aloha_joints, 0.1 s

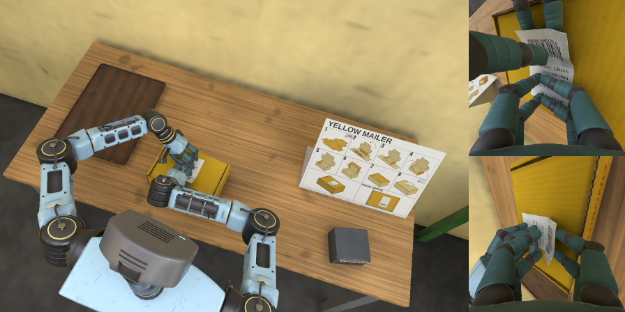R joints 66 -3 -90 95 25 -98 -86, 448 111 913, 65 -1 -76, -76 1 -65, 19, tips 19 -15 131, 19 20 131, -19 18 131, -19 -15 131. L joints 70 45 -82 84 108 -62 -62, 521 115 890, -1 -58 -81, 1 81 -58, 0, tips 19 -3 127, 19 -13 133, -19 -11 133, -19 -3 126. Torso joints 699. Base. Camera -40 -135 2085, 47 8 -88, 36 -93 10
[1.220, 0.785, -1.433, 1.464, 1.882, -1.086, -1.083, 0.00, 0.019, -0.003, 0.127, 0.019, -0.013, 0.133, -0.019, -0.011, 0.133, -0.019, -0.003, 0.126, 1.147, -0.057, -1.575, 1.655, 0.442, -1.708, -1.494, 0.17, 0.019, -0.015, 0.131, 0.019, 0.020, 0.131, -0.019, 0.018, 0.131, -0.019, -0.015, 0.131, 0.699, 0.000, 0.000, 0.000]

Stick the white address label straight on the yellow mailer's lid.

[1.212, 0.775, -1.441, 1.450, 1.874, -1.081, -1.088, 0.00, 0.019, -0.001, 0.129, 0.019, 0.004, 0.127, -0.019, 0.003, 0.127, -0.019, -0.001, 0.127, 1.138, -0.056, -1.470, 1.592, 0.598, -1.695, -1.591, 0.15, 0.019, -0.015, 0.131, 0.019, 0.018, 0.130, -0.019, 0.016, 0.131, -0.019, -0.015, 0.131, 0.699, 0.000, 0.000, 0.000]
